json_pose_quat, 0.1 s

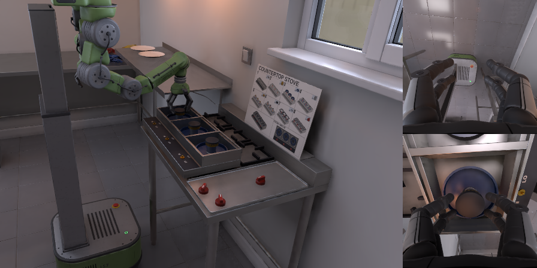R 467 -82 108, 0 0 -100, -100 3 0, 58, tips 18 -37 147, 18 37 146, -18 36 147, -18 -36 147. L 90 454 121, 0 0 -100, 100 6 0, 60, tips 18 38 147, 18 -38 146, -18 -38 146, -18 38 146. Base. Camera -150 -1539 728, 41 80 -43, 90 -44 5
{"right": {"position": [0.467, -0.082, 0.108], "rotation": [0.001, -0.697, 0.717, -0.001], "gripper": 0.058, "thumb": [0.018, -0.037, 0.147], "index": [0.018, 0.037, 0.146], "middle": [-0.018, 0.036, 0.147], "ring": [-0.018, -0.036, 0.147]}, "left": {"position": [0.090, 0.454, 0.121], "rotation": [0.000, 0.686, 0.727, -0.001], "gripper": 0.060, "thumb": [0.018, 0.038, 0.147], "index": [0.018, -0.038, 0.146], "middle": [-0.018, -0.038, 0.146], "ring": [-0.018, 0.038, 0.146]}, "base": [0.000, 0.000, 0.000]}

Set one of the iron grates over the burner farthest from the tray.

{"right": {"position": [0.467, -0.082, 0.114], "gripper": 0.057, "thumb": [0.018, -0.036, 0.147]}, "left": {"index": [0.018, -0.039, 0.147], "middle": [-0.018, -0.039, 0.147], "ring": [-0.018, 0.039, 0.147]}}
